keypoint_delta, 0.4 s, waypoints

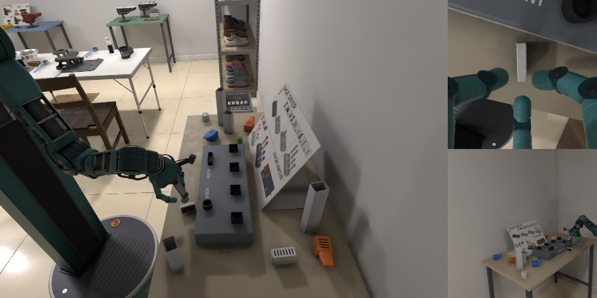R -176 611 530, 23 97 0, -22 6 -97, 25, tips 0 -24 151, 17 10 150, -16 9 150. Base. Camera 689, -3 62 78, 100 6 0

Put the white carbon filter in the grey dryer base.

R500505499502499509498500491t500499502i505503503m494503503
